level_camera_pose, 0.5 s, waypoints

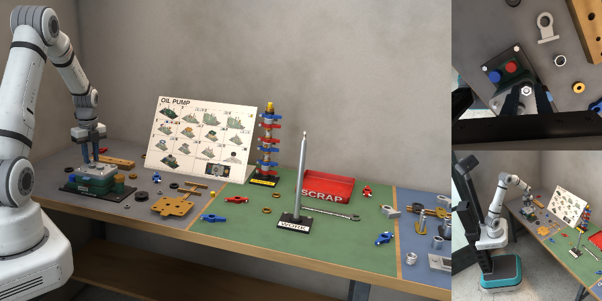R -466 559 1364, 0 100 1, 71 0 71, 26. Base. Camera 1459, 1 35 94, 100 -3 0
R383640591500600501571500571026 B500500500

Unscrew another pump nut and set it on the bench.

R383640591500600500571500570000
